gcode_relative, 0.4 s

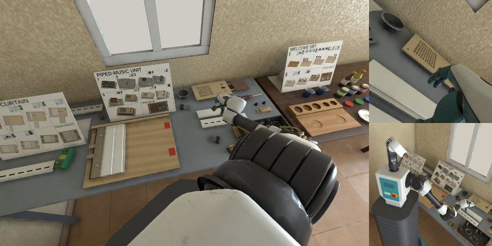R 361 -633 846, 12 -16 -98, 86 -48 19, 70, tips 16 5 124, 23 90 126, 6 90 125, -10 40 66, -21 39 59. Base. Head -42 54. Camera 43 -55 1542, 44 -39 -81, -67 -74 0

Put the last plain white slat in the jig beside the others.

G91 G1 X6.2 Y-18.4 Z-30.5 A7.8 B5.6 C0.6 S68.6
M100 (thumb) -0.9 -2.2 0.0
